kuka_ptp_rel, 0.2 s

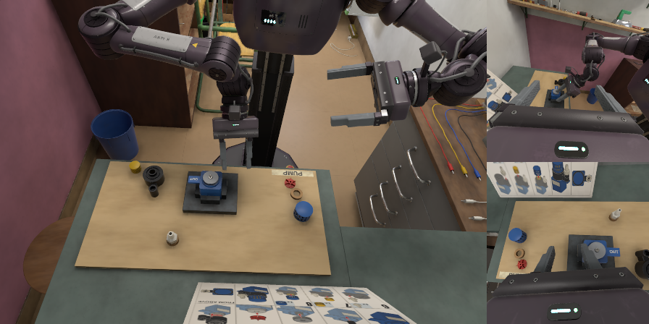R joints 72 44 -84 128 -74 -50 -29, 461 -87 147, 61 13 -78, 20 -98 0, 52. L joints 47 60 -25 113 -62 40 -112, 447 96 393, -1 -96 -29, -99 -2 10, 110. Torso joints 803. Base. Camera 910 -61 783, -59 -1 -81, -10 99 6

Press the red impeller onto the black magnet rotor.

R: PTP_REL {A1 2.30, A2 -8.66, A3 -5.13, A4 -1.85, A5 -1.25, A6 -3.33, A7 5.73}
L: PTP_REL {A1 -0.40, A2 0.11, A3 0.02, A4 0.16, A5 0.21, A6 -0.07, A7 -0.18}
SET_torso({t1 2.3})
